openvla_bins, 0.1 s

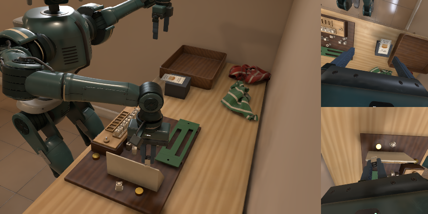R -36 149 773, -5 83 55, -99 -11 7, 15. L 1 -332 1184, -6 83 55, 38 -49 78, 110. Base. Camera 715, 6 -83 -55

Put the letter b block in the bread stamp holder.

124 123 134 130 98 108 0 128 128 128 128 128 128 255 128 128 128
